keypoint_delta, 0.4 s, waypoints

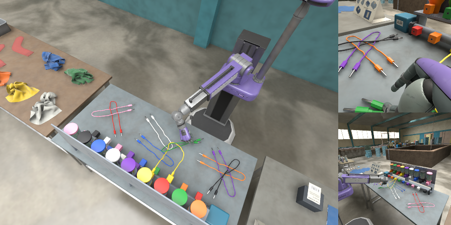R 244 1238 609, 56 83 9, 4 7 -100, 9, tips 15 28 122, 15 67 123, 6 36 87, -9 31 79, -18 32 70. Base. Camera 1309, 5 83 56, 100 -6 0

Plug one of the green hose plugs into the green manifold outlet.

R556513495499499505500500496t500499500i500500500m500500500r500500499l500500500 B500500500
